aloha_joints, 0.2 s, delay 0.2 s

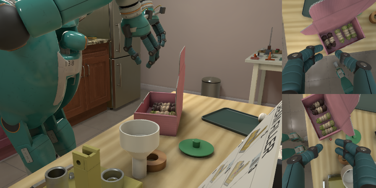R joints 71 67 -36 106 96 -88 76, 481 -186 270, 15 37 -92, 93 -38 0, 28, tips 0 -23 145, 12 22 146, -12 22 146. L joints 132 67 -109 118 -79 54 -43, 467 111 287, 34 -19 -92, -46 -89 1, 27, tips 0 23 145, 12 -21 147, -12 -22 146. Torso joints 473. Base. Camera 651 -939 403, -22 93 -30, 97 23 0
[2.307, 1.161, -1.896, 2.056, -1.384, 0.935, -0.754, 0.22, 0.000, 0.023, 0.145, 0.012, -0.021, 0.147, -0.012, -0.022, 0.146, 1.237, 1.165, -0.624, 1.858, 1.679, -1.534, 1.329, 0.22, 0.000, -0.023, 0.145, 0.012, 0.022, 0.146, -0.012, 0.022, 0.146, 0.473, 0.000, 0.000, 0.000]

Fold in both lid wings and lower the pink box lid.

[2.229, 1.281, -1.857, 1.993, -1.232, 0.922, -1.301, 0.22, 0.000, 0.023, 0.145, 0.012, -0.022, 0.147, -0.012, -0.022, 0.146, 1.243, 1.169, -0.620, 1.862, 1.682, -1.537, 1.332, 0.22, 0.000, -0.024, 0.145, 0.012, 0.022, 0.146, -0.012, 0.022, 0.146, 0.471, 0.000, 0.000, 0.000]
